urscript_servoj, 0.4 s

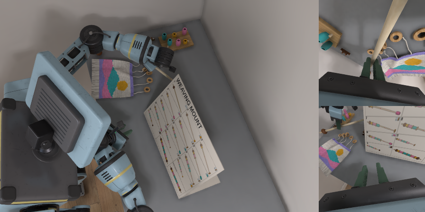R joints 112 5 -75 126 -136 96 70, 408 109 131, 55 45 -70, 63 -77 0, 26. L joints 131 47 -101 77 -104 113 -25, 557 459 75, -25 49 -83, -78 -61 -13, 9. Torso joints 306. Base. Camera 407 -418 1440, 11 42 -90, 98 -18 3
servoj([1.9605, 0.0945, -1.3044, 2.2066, -2.3706, 1.6705, 1.2245]) # right
rq_move(195) # right
servoj([2.2933, 0.8280, -1.7659, 1.3417, -1.8071, 1.9789, -0.4329]) # left
rq_move(233) # left
set_torso([0.306])
set_base([0.000, 0.000, 0.0000])

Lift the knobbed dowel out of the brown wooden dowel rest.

servoj([1.9628, 0.0923, -1.2991, 2.2068, -2.3685, 1.6745, 1.2228]) # right
servoj([2.4209, 0.7968, -1.9524, 1.3145, -1.5082, 1.9779, -0.1237]) # left
rq_move(255) # left
set_torso([0.304])
set_base([0.000, 0.000, -0.0004])
